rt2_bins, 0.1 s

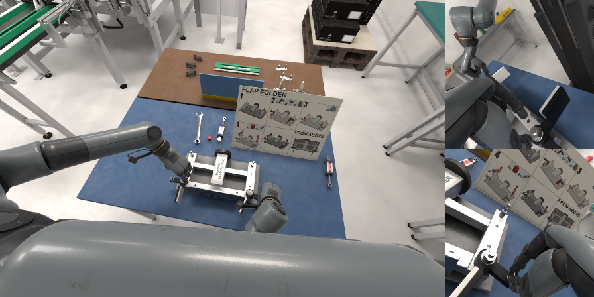R 307 -139 84, 0 0 -100, 94 -34 0, 0, tips 16 36 123, 24 53 125, 6 44 71, -13 40 63. L 362 186 115, -2 -5 -100, 47 88 -6, 11, tips 16 -27 123, 25 -66 125, 6 -43 75, -13 -41 67. Base. Head 4 60. Camera 117 5 777, 50 3 -87, 7 -100 0

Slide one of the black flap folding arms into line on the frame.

0 129 128 128 128 128 132 255 128 127 129 129 130 129 128 128 128 128 128 128 128 128 128 128 128 128 223 128 128 128 128 128 128 128 128 128 128 128 128 128 128 128 128 128
